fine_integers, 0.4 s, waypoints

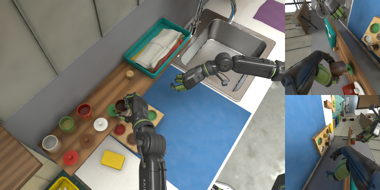R 632 -244 175, 75 3 -66, -4 100 0, 43, tips 15 18 125, 24 75 125, 6 76 125, -10 40 66, -21 39 60. L 686 60 331, 84 15 -52, -19 98 -4, 46, tips 15 -16 124, 24 -76 126, 7 -77 125, -10 -42 56, -22 -42 51. Base. Camera 427 283 1038, 29 -38 -88, -79 -61 0
63201,-24404,17511,-443,22897,223,4256,1497,1791,12477,2365,7527,12538,622,7566,12532,-978,4047,6570,-2107,3941,5954,68599,5981,33143,-2279,21115,784,4551,1542,-1586,12440,2369,-7592,12555,670,-7681,12545,-1009,-4210,5613,-2206,-4150,5079,0,0,0

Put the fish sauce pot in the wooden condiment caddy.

63215,-24347,17521,-444,22897,215,4276,1499,1815,12477,2367,7514,12538,626,7606,12537,-983,4041,6509,-2084,3943,5970,64832,6285,31944,-1036,21297,157,3103,1624,-3391,12136,2265,-6638,12355,649,-6746,12335,-1055,-4157,5679,-2175,-4150,5067,7,-21,-2
